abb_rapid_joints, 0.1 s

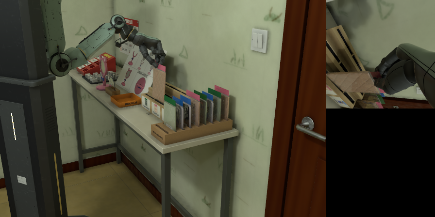R joints 23 -5 125 -37 -79 -9, 424 -302 1093, -27 -56 -79, 85 -53 8, 0, tips 19 47 148, 32 61 149, 8 63 149, -14 47 72. Torso joints 832. Base. Camera -1076 -1073 1472, 84 42 -34, 44 -90 -1
MoveAbsJ [22.5,-4.9,124.9,-37.1,-78.5,-8.8], vmax, fine, tool0;
g_MoveTo 0.0;
Set_thumb [19.1,47.2,147.9];
Set_index [32.2,60.6,149.2];
Set_middle [7.8,62.7,149.1];
Set_ring [-13.8,46.7,71.9];
Set_torso [831.9];
Set_base [0.0,0.0,0.0];

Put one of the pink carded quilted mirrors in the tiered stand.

Set_thumb [22.2,74.3,135.8];
Set_index [27.2,47.9,142.7];
Set_middle [6.6,49.4,141.7];
Set_ring [-13.1,45.3,72.6];
